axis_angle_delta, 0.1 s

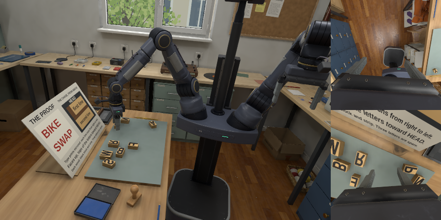R 346 -518 87, 0 -1 -100, -76 -65 1, 64. L 443 219 414, 0 0 -100, 0 -100 0, 110. Base. Camera 1176 -52 667, -87 -21 -45, -28 96 8

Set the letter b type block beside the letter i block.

right position: 4.4 3.3 0.0; rotation: 0.03 0.00 -1.00 10.5
left position: 0.0 0.0 0.0; rotation: -0.84 -0.54 -0.04 0.1
